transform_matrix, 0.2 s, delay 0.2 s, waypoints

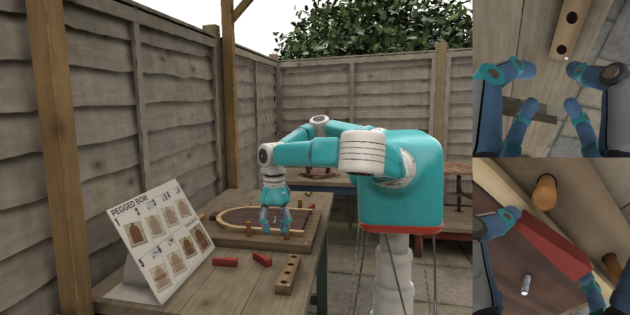R 486 -238 94, 1 0 -100, -100 -7 -1, 80, tips 0 -44 123, 95 0 109, 0 49 123, -89 0 112. L 351 402 184, 0 0 -100, -49 -87 0, 42, tips 0 28 123, 27 0 123, 0 -28 123, -28 0 123. Base. Camera 124 1426 557, 31 -94 -15, -95 -31 -4
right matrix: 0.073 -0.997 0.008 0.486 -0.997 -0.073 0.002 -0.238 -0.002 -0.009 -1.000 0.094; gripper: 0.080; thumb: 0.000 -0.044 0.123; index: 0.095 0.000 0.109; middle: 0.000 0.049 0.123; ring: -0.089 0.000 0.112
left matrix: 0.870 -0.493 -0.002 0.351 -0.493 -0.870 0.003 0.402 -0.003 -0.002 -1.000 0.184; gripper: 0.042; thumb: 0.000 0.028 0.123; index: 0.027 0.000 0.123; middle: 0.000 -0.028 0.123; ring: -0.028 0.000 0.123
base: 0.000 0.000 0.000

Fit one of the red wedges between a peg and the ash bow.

right matrix: 0.073 -0.997 0.008 0.487 -0.997 -0.073 0.003 -0.248 -0.002 -0.008 -1.000 0.084; gripper: 0.065; thumb: 0.000 -0.033 0.121; index: 0.098 0.000 0.106; middle: 0.000 0.034 0.122; ring: -0.092 0.000 0.111
left matrix: 0.870 -0.493 -0.002 0.350 -0.493 -0.870 0.003 0.402 -0.003 -0.002 -1.000 0.185; gripper: 0.041; thumb: 0.000 0.027 0.123; index: 0.028 0.000 0.123
